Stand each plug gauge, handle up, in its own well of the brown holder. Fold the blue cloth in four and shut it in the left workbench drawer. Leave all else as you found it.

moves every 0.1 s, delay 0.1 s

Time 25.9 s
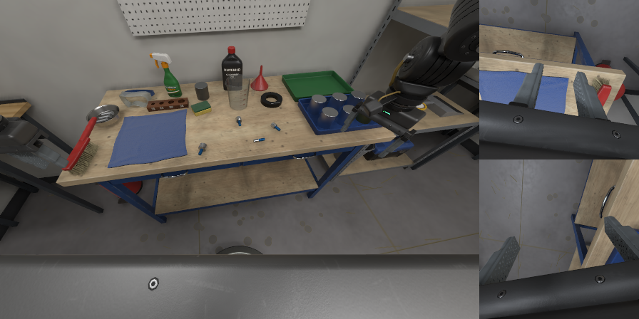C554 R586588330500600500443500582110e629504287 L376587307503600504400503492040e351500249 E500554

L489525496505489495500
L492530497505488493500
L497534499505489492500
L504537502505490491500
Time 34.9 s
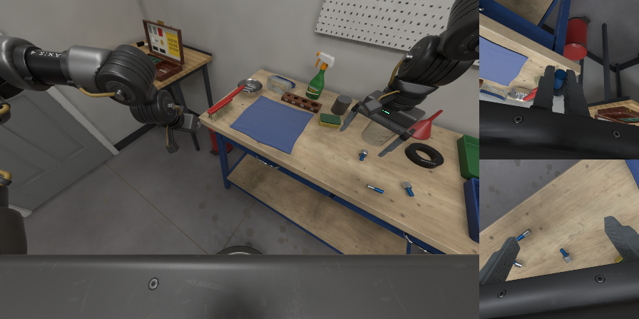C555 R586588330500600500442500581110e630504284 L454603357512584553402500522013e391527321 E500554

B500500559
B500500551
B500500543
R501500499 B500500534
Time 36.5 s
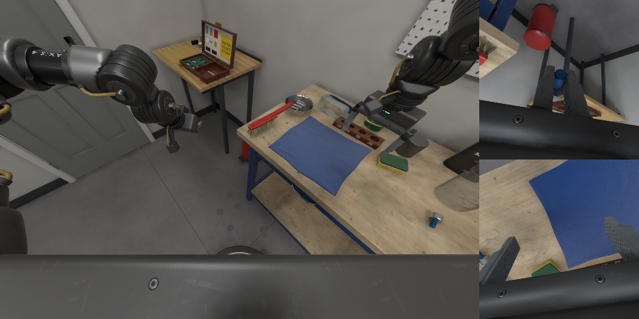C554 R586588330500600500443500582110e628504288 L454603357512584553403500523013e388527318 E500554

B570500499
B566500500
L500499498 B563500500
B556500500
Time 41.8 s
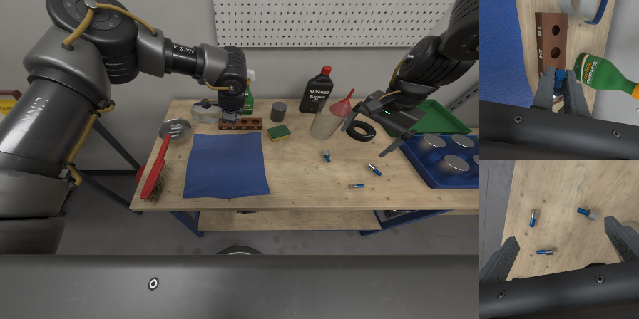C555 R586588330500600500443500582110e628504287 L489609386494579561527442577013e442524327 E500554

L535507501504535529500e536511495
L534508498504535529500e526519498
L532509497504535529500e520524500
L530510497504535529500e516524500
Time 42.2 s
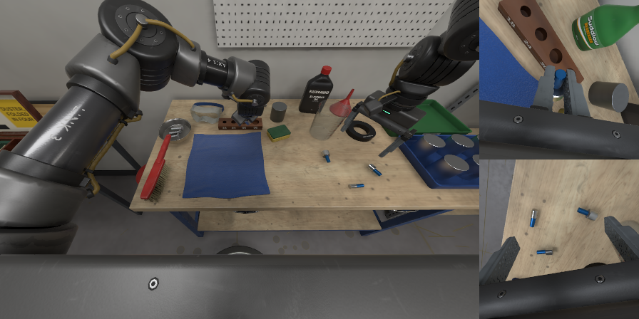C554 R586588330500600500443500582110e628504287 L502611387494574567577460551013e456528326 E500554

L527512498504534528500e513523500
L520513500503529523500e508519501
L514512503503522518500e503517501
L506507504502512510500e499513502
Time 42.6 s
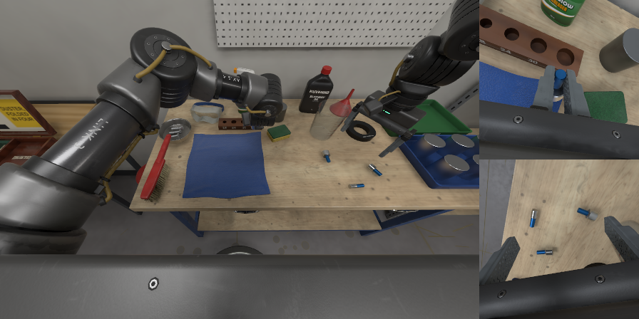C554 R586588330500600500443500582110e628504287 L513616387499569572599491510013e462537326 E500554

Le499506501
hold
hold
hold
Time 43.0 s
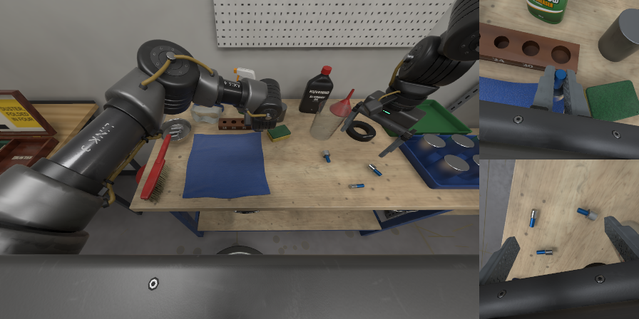C555 R586588330500600500443500582110e629504287 L514618388500568573600500500013e462540326 E500554

hold
L501502513
L503504526e503515500
L503506536e505522500
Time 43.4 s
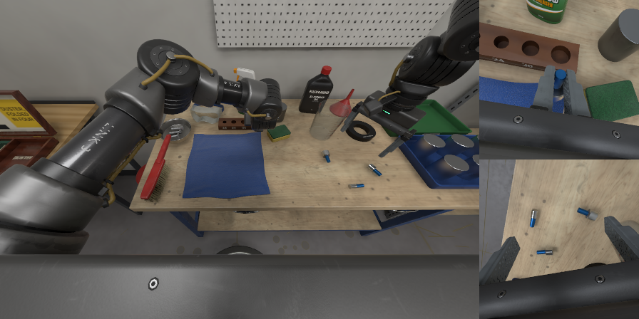C554 R586588330500600500443500582110e628504288 L515618389500568573600500500013e462540326 E500554

L503507535
L502507529
L502507521
L501507513e504516498
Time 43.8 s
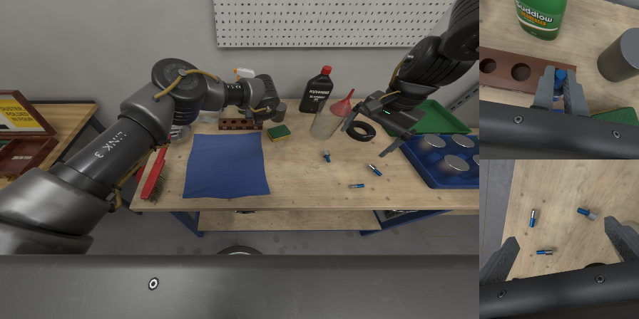C555 R586588330500600500443500582110e628504287 L516621402500568573600500500013e465548325 E500554

L500507508e500515500
L499506504503500500500
L499504503506500500500
L500504499510500499500
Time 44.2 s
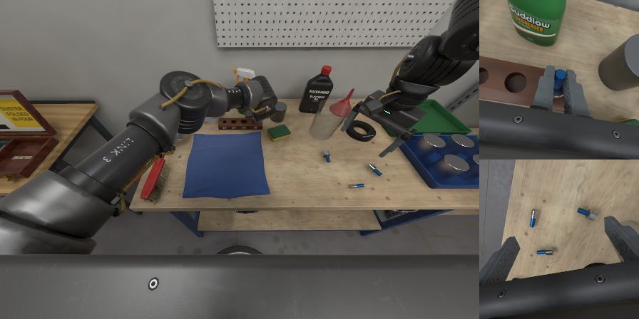C555 R586588330500600500443500582110e628504287 L516624406500568574600500500013e466553325 E500554

L500504497512500499500e489512503
L500508497510500499500e491514502
L500511497507500500500e496514500
L500508498
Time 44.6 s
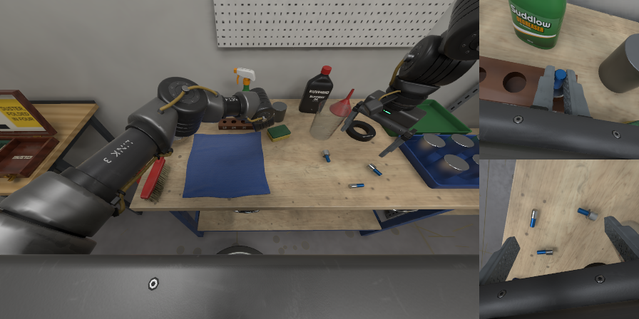C554 R586588330500600500443500582110e629504287 L516626405500557582600500500013e463558326 E500554

hold
hold
hold
hold
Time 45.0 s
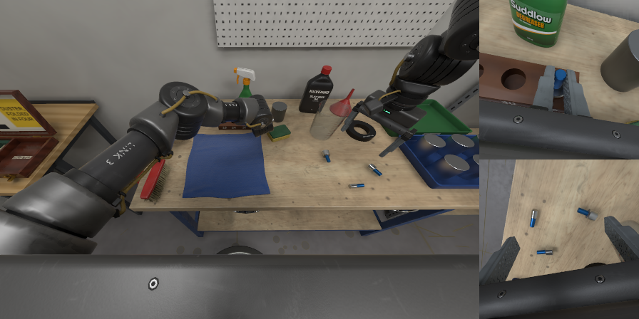C554 R586588330500600500443500582110e628504288 L516627405500554584600500500013e463558326 E500554

L500501500499500500521
hold
hold
L500500500500500500500
hold
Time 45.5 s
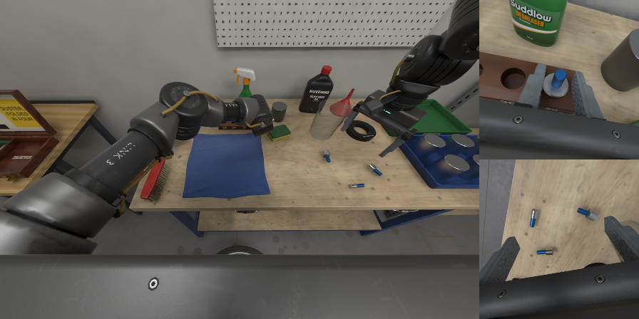C554 R586588330500600500443500582110e628504287 L516628405500555584600500500034e463559326 E500554

hold
R502494500500507501460 L500493494
R504490500499516502460 L499485489
R507492500498530504460 L494472482
R508500499498540505460 L485465479498500500500
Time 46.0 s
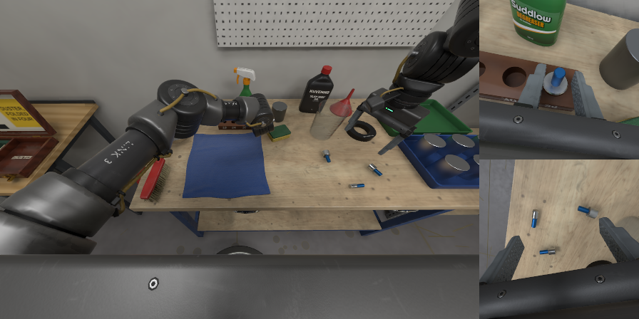C555 R587586330499600500450500587090e629504286 L516625403500555584600500500034e462557326 E500554

R510507499497545505464e514513492 L467463475495500500500
R511510499496547505500e514513491 L450466474493500500500
R511510499494547505500 L437472472492500500500
R510511498494548505500 L432477471492499500500e441462503
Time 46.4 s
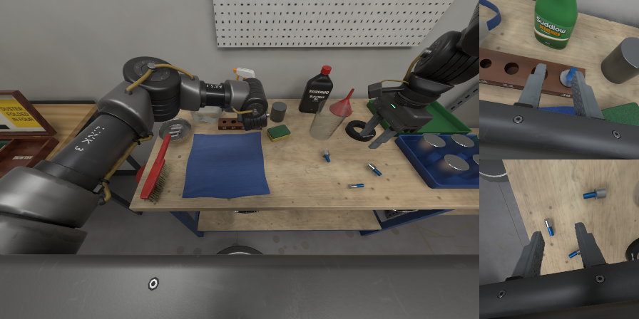C554 R591588330492600498502502600040e633508283 L505613394501558581600500499034e448546330 E500554

R511512497493547504500 L431481469492499501500e445452496
R513513496493547503500 L431482468492499501500e447446490
R514514496492546503500 L432485468492499501500e442455486
R513514496492547503500 L431487468491499500500e437465482
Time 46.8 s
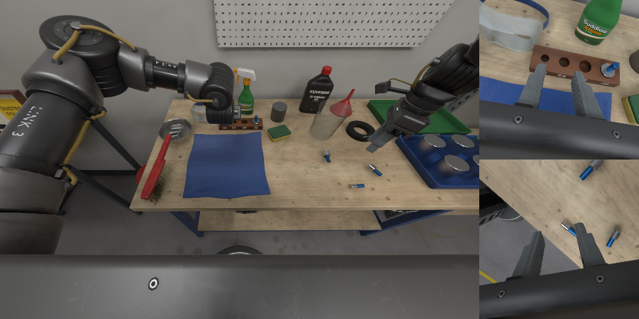C554 R595592329485599496560512579040e639515280 L481605382501566575600500499034e426530329 E500554

R512515496491547503500 L429488468491499500500e431476478
R512515495490547503500 L429488468492500500500e429484473
R513516494489546503500 L430489468492500501500e427488467
R514517494489547503500 L430489468492500501500e425491460
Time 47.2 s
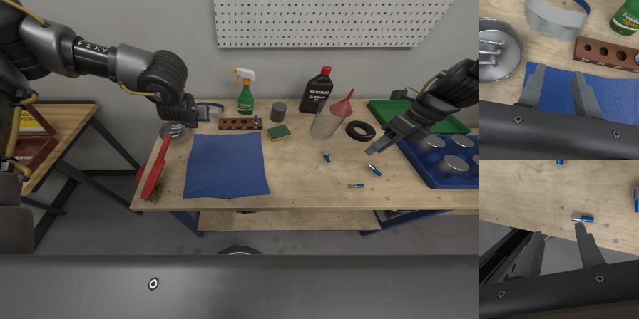C554 R600598327478598496593522529040e644522276 L455600370501573569600499500034e401520322 E500554

R514516493488546502500 L431490468492500500500e428497454
R514517493488546502500 L430490467492500500500
R514518492487546502500 L430491467492499500500
R514519491487546502500 L430491468491499500500
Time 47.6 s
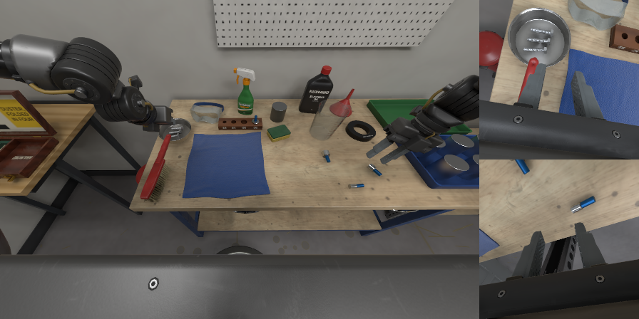C554 R605604325472596496591525466040e648529271 L429596358501579562600500499034e373518305 E500554

R514519490486545502500 L431492468491500500500
R514520490486545502500 L434492468491500500500e452517434
R514523489485546502500 L442494472492500500500
R513525489485544502500 L456495478494500500500
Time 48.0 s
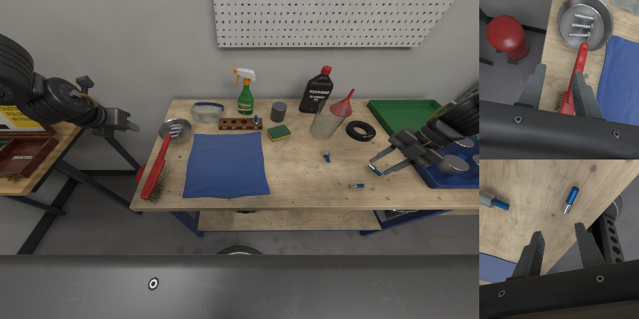C554 R611611322468595497554516417040e651536266 L403592346501585553600500500034e351524280 E500554

R508527490488535501500 L474498488496500501500
R504526494492524501500
R501518497496512500500
R500509499498505500500
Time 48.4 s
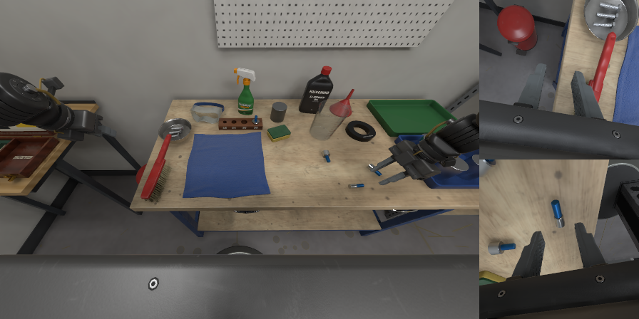C554 R614621318465594498509502400040e653542261 L391591340500588548600500500034e345528269 E500554

hold
L499500499
hold
hold
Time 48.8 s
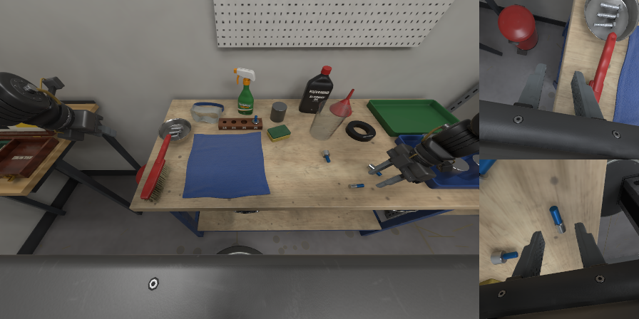C554 R614623318465594498505500400040e653543261 L391591340500588548600500500034e345528269 E500554

R500507501500499500500
R498514502500498500500
R497523503500497500500
R496527503500496500500e498509512
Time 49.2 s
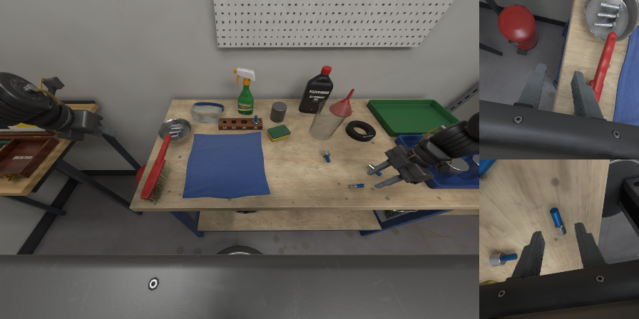C554 R614626318465594498506500400040e653543262 L391591340500588548600500500034e345528269 E500554

R495526502e498513510
R494521501e499510507
R495515500
R496511499
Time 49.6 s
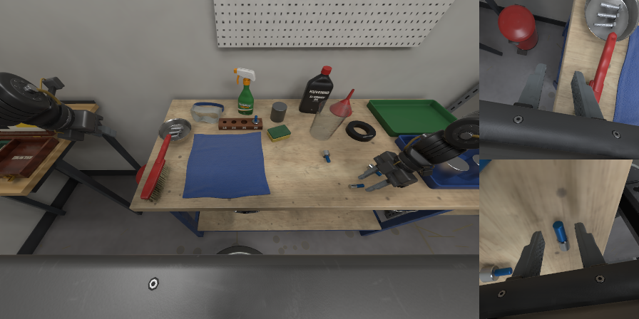C555 R612635319465594496509499400040e652546266 L391591340500588548600500500034e345528269 E500554

hold
hold
R500500500
hold
hold
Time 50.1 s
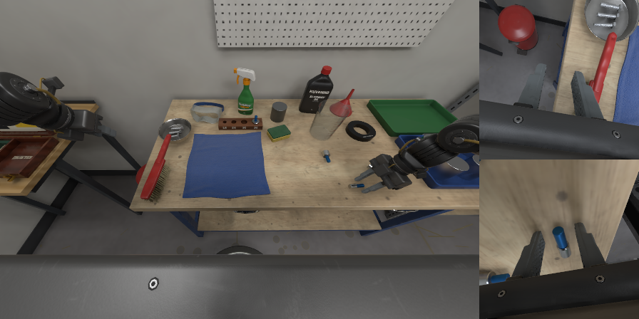C554 R611638319465594496509500400040e652547267 L391591340500588548600500500034e345528269 E500554

R500500500500500500460
hold
hold
hold
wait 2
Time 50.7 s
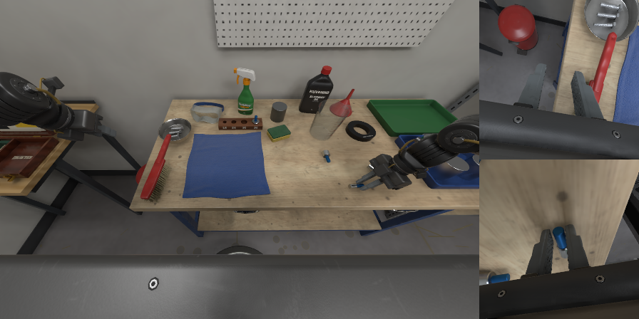C554 R611638319465594496509500400013e652547267 L391591340500588548600500500034e345528269 E500554

hold
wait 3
R492489503501499500500
R481477508503497498500
R464470516507492493500
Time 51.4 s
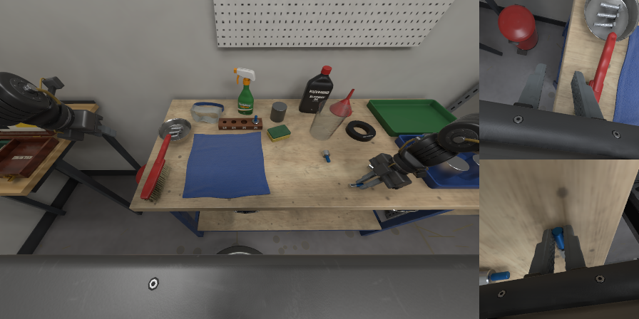C554 R609636319465594497510501401013e652547267 L391591340500588548600500500034e345528269 E500554

R449471524512487489500
R440476528515484486500e476478549
R436480531516483486500e468477558
R436484531515483487500e457475564
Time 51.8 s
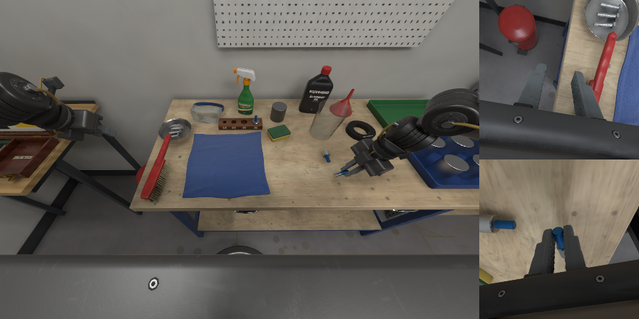C554 R591626328479598507527513405013e647541278 L391591340500588548600500500034e345528269 E500554

R435486531515483488500
R435487531515483487500
R434489531515484487500
R433490532515484487500
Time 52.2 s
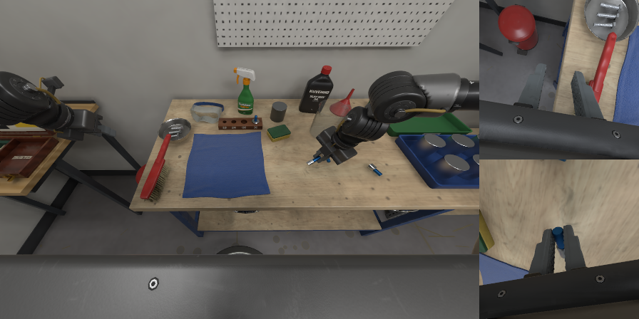C554 R566621340493597523551524417013e628532303 L391591340500588548600500500034e345528269 E500554

R433491532515484487500e414483550
R434491533515484487500e408485541
R433492533515484487500e405483531
R433493533515484486500e403483521
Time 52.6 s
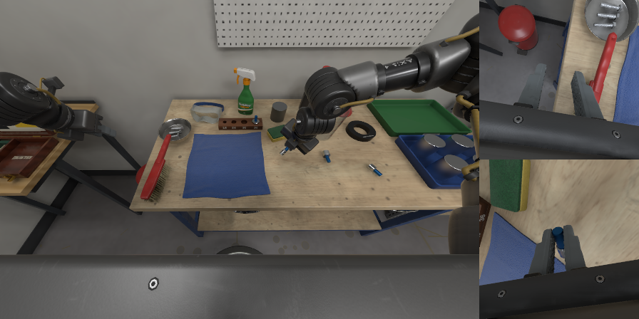C555 R541618352502591541571527435013e597526322 L391591340500588548600500500034e345528269 E500554

R433493533516483486500e406489512
R433494534516483486500e414500506
R434495534516483486500e419506500
R434496535517483486500
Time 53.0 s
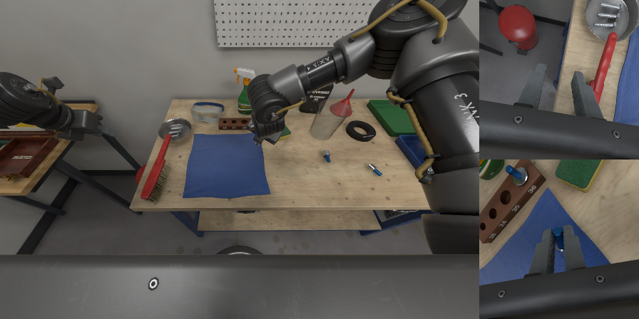C554 R515615365507580559587524457013e562522328 L391591340500588548600500500034e346528269 E500554

R434497536518482485500e430520493
R435500537518480484500e441530493
R437502537519480484500e454539494
R451506533517482486500e471540497
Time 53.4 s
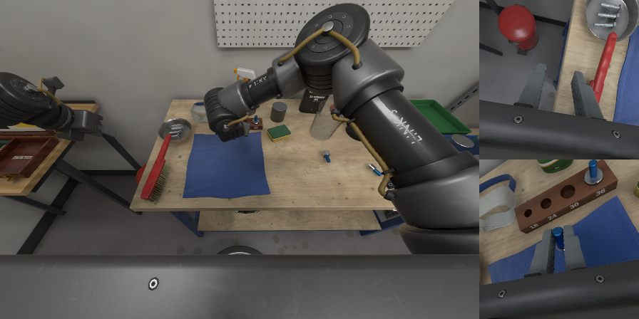C554 R490615378505564577598511484013e535529326 L391591340500588548600500500034e345528269 E500554

R469509526513487489500e485535499
R487507516507492494500e497521502
hold
R502500501501499500500
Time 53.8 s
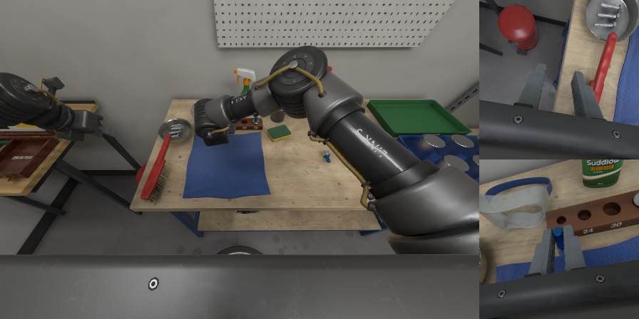C555 R478618386499552586600500501013e526542325 L391591340500588548600500500034e345528269 E500554

hold
hold
R501502515e507508503
R501503529e513517506
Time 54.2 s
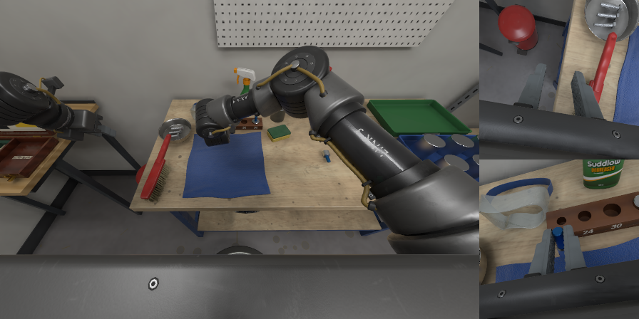C554 R478617386499551586600500501013e527542325 L391591340500588548600500500034e345528269 E500554

R502504538e515522507
R501504537e512521504
R501505531e507517502
R500506523e503515501
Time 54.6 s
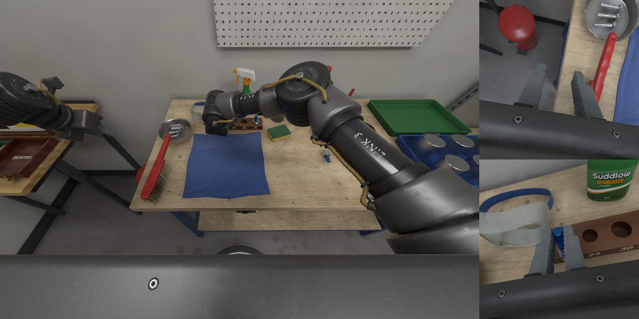C555 R478619399500551586600500501013e531549327 L391591340500588548600500500034e345528269 E500554

R500508513e503515499
R500508508e502513499
R501506505503500500500e502510501
R501504503506500500500e501509500
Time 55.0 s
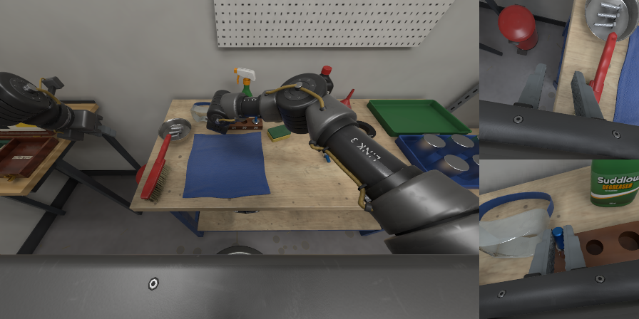C554 R478622405499551586600500501013e532555327 L391591340500588548600500500034e345528269 E500554

R500504498510500500500e503513500
R501507497511500500500e505518499
R501512497510500500500e504519499
R501513498507500500500e501516498
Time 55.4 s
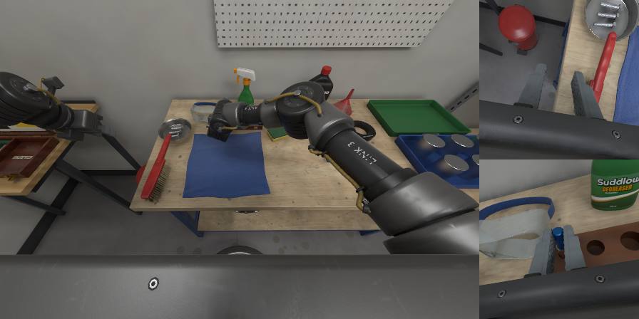C554 R478624405499540591600500501013e533559327 L391591340500588548600500500034e345528270 E500554

R502508499505500500500e502511499
Re501504500
R501500500
hold
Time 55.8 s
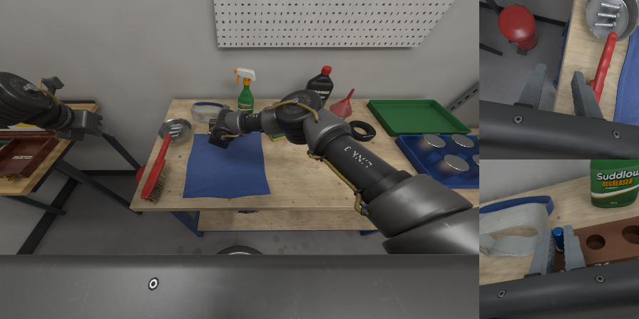C554 R478627404499535594600500501013e533563327 L391591340500588548600500500034e345528269 E500554

hold
R501500500500500500521
hold
hold
hold
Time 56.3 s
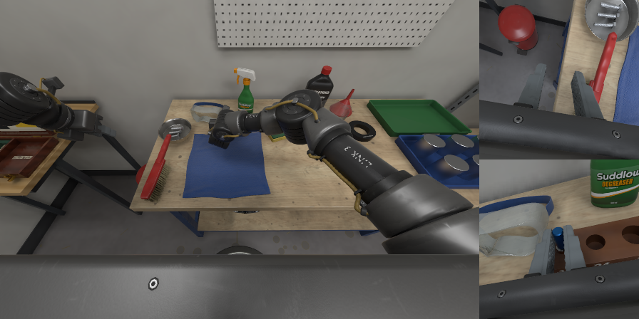C554 R478627404499535594600500501016e533563327 L391591340500588548600500500034e345528269 E500554

R500500500
hold
hold
hold
R500495494500500500506
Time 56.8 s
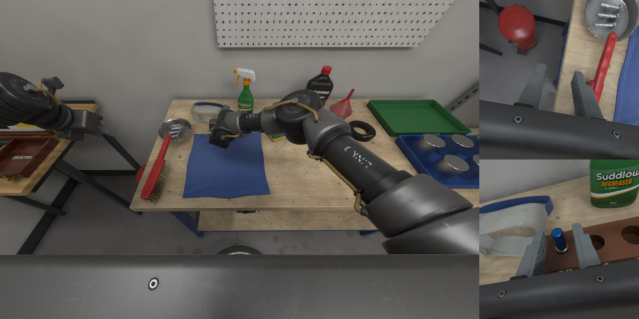C554 R478627404499535594600500501034e533563327 L391591340500588548600500500034e345528269 E500554

R501489486
R504481473500500504500
R509477464499501511500
R518481456498504524500
